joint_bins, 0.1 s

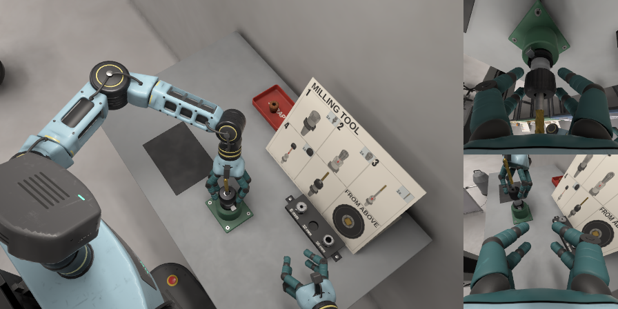R joints -18 37 27 124 -83 81 -145, 398 -250 201, 37 79 -50, 91 -42 0, 33, tips 18 -25 131, 19 24 131, -19 25 131, -19 -25 131. L joints 87 27 -102 89 -64 72 4, 412 21 124, -36 -29 -89, 63 -78 0, 50, tips 19 33 131, 19 -33 131, -19 -33 131, -19 33 131. Torso joints 783. Base. Camera 169 -318 1189, 28 35 -89, 74 -67 -4

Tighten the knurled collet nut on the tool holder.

128 128 128 128 128 128 128 77 128 128 128 128 128 128 128 128 128 128 128 128 135 138 120 148 111 106 180 115 128 128 128 128 128 128 128 128 128 128 128 128 128 128 128 128
